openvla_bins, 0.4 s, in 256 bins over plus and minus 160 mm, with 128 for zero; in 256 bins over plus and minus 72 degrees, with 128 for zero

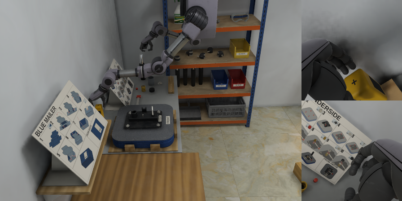R -34 -405 2199, 7 85 52, -100 4 7, 11, tips 15 28 108, 22 64 110, 5 43 74, -11 40 66, -27 38 59. L -344 36 1741, 7 85 53, 100 -6 -4, 60, tips 15 -10 124, 24 -84 126, 5 -84 125, -14 -85 122, -36 -85 109. Base. Camera 1143, -7 -85 -52

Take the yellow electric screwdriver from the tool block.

128 128 128 128 128 128 30 128 128 128 128 128 128 128 128 128 128 128 128 128 128 128 131 156 145 128 128 128 159 128 128 128 128 128 128 128 128 128 128 128 128 128 128 128 128 128 128
